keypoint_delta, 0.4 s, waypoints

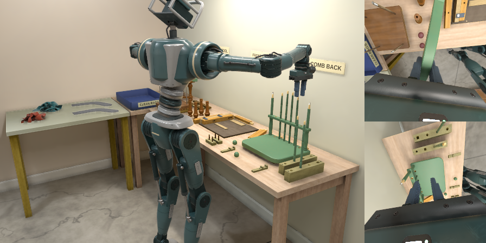R 567 399 1595, 0 100 -1, -89 0 -45, 28. L -58 421 2376, 1 100 0, 14 0 -99, 19. Base. Camera 765, -1 31 95, 100 3 0

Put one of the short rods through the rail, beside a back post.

R470510399498499501497499502 L500500500497499519503499481 B500500500
